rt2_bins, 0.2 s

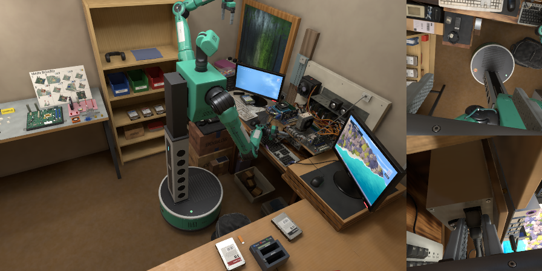R 668 -258 888, 76 -65 0, 0 0 100, 20. L 387 315 1587, 0 0 -100, 0 -100 0, 110. Base. Camera -583 -1287 2068, 36 68 -64, 90 -43 5

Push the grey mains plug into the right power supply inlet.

0 133 128 129 128 128 128 254 127 128 128 128 128 128 0 128 128 128
